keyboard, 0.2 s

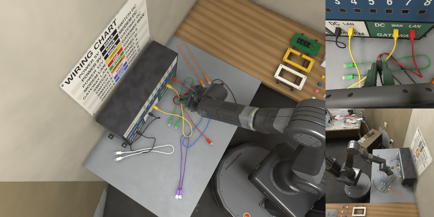R 87 1031 365, -49 84 21, 39 0 92, 12. Base. Camera 1878, -1 95 30, 100 1 0

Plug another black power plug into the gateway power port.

> a21 w8 e5 x12
